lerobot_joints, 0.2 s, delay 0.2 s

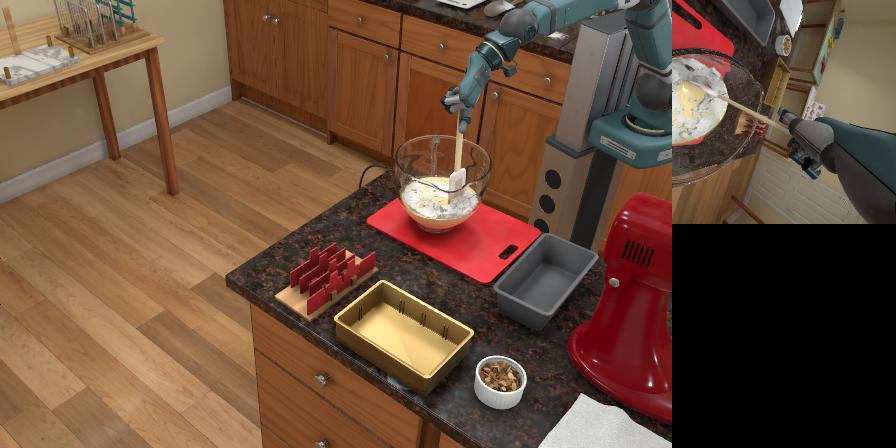R joints 95 26 74 26 -76, -25 -709 1229, -63 -51 -59, 72 -66 -20, 0, tips 65 95 80, 22 47 60, 5 45 53. Torso joints 642. Base. Camera 968 -1634 1915, -66 45 -60, 55 83 1
{"j1.pos": 94.6, "j2.pos": 26.2, "j3.pos": 73.9, "j4.pos": 26.1, "j5.pos": -75.7, "grip.pos": 0, "thumb_x.pos": 64.9, "thumb_y.pos": 95.3, "thumb_z.pos": 79.6, "index_x.pos": 22.5, "index_y.pos": 46.8, "index_z.pos": 60.1, "middle_x.pos": 5.1, "middle_y.pos": 44.8, "middle_z.pos": 53.4, "t1.pos": 641.5, "forward.pos": 0.0, "left.pos": 0.0, "turn_left.pos": 0.0}

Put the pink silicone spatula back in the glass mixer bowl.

{"j1.pos": 98.8, "j2.pos": 26.0, "j3.pos": 77.3, "j4.pos": 21.1, "j5.pos": -85.8, "grip.pos": 0, "thumb_x.pos": 64.5, "thumb_y.pos": 95.4, "thumb_z.pos": 79.8, "index_x.pos": 23.0, "index_y.pos": 47.8, "index_z.pos": 55.2, "middle_x.pos": 5.1, "middle_y.pos": 47.0, "middle_z.pos": 52.1, "t1.pos": 641.5, "forward.pos": -0.1, "left.pos": 0.0, "turn_left.pos": 0.0}
